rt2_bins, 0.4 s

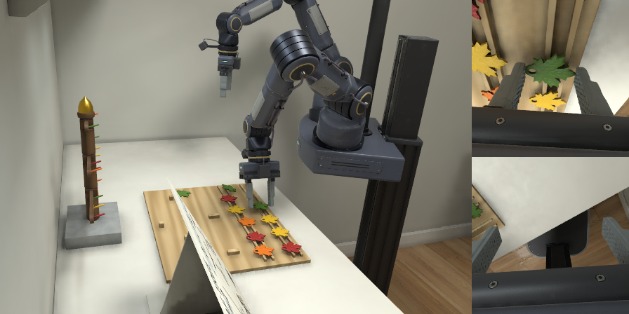R 446 4 286, 0 0 -100, 0 -100 0, 110. L 279 339 35, -14 31 -94, -91 -42 0, 53. Base. Camera 252 1440 591, 9 -93 -36, -99 -12 6

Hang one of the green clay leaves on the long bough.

0 128 128 128 128 128 128 0 164 148 145 144 93 127 146 128 128 128
